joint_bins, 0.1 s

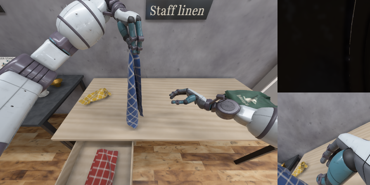R joints 55 79 -52 121 131 -8 16, 623 -220 1048, 7 93 -35, 100 -7 2, 32, tips 21 32 154, 30 84 155, 6 84 155. L joints 109 27 -57 80 143 -104 -63, 617 15 1341, -29 -25 -92, 69 61 -38, 0, tips 20 -49 153, 30 -61 154, 10 -60 154. Torso joints 484. Base. Head 0 40. Camera 199 0 1457, 76 0 -65, 0 -100 0

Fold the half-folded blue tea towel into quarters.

124 127 132 127 131 127 126 69 128 128 128 128 128 128 128 128 128 129 129 125 128 130 129 126 1 128 128 128 128 128 128 128 128 128 128 128 128 128 128 128
